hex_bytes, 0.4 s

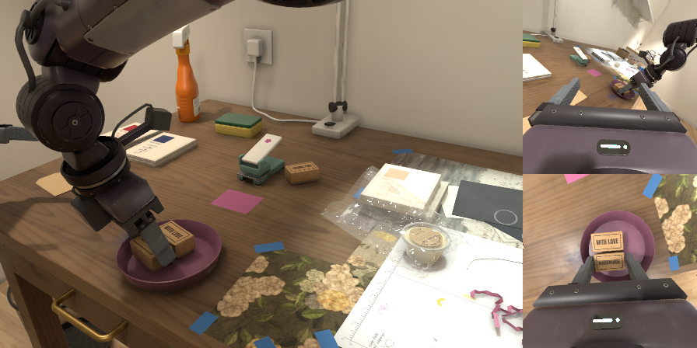R -153 325 452, 24 94 23, 70 0 -71, 58. L -357 222 587, 100 7 -5, -2 -36 -93, 110. Camera 1107, -1 45 89, 100 3 0

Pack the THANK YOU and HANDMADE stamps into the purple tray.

9C87FE58C8AF80D6736D6800800800800800800000
